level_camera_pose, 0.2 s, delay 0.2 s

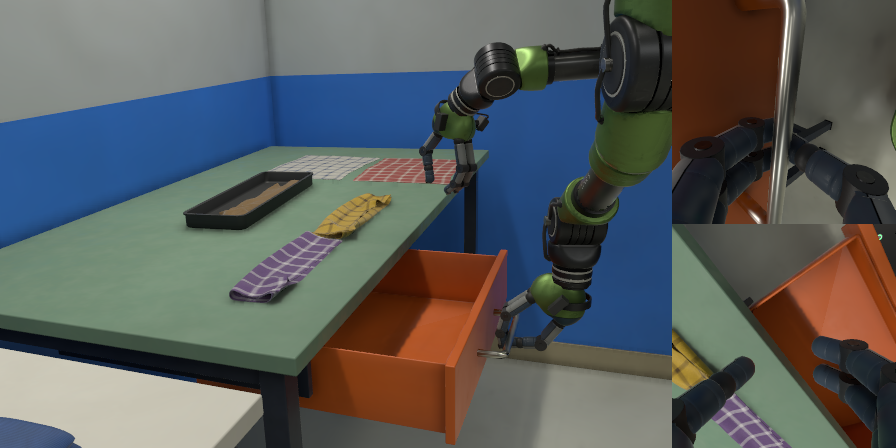R 190 287 1232, -19 98 8, 60 18 -78, 42, tips 0 -30 145, 12 29 146, -12 29 147. L 260 508 986, -62 74 25, 69 67 -28, 0, tips 0 2 143, 12 -4 145, -12 -3 145. Base. Camera 1204, -1 28 96, 100 5 0
R547572558481598508560518422042t500500500i500500500m500500500 L565627497438574525569567472000t500500500i500500500m500500500 B500500500

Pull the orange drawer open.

Ri500501500 L568626496438574525569567472001t500478486i500515492m500516491
